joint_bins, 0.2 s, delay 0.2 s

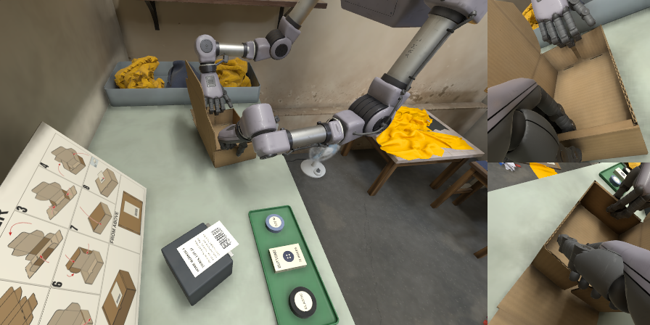R joints 20 10 74 -147 96 86, 478 -196 67, 1 -24 -97, -5 97 -24, 0, tips 64 95 80, 24 80 105, 5 84 111, -14 78 106, -33 69 91. L joints 13 2 76 -142 78 112, 472 78 55, -8 -4 -100, -43 90 0, 6, tips 14 -36 124, 21 -54 125, 5 -60 125, -12 -42 57, -28 -39 51. Torso joints 531. Base. Camera 669 618 566, -28 -66 -70, -94 33 7

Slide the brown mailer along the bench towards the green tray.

129 130 126 130 128 126 0 128 128 128 128 127 129 128 128 128 128 128 128 128 128 128 128 126 128 126 127 129 0 128 128 128 128 128 128 128 128 128 128 128 128 128 128 128 128 128 132 127
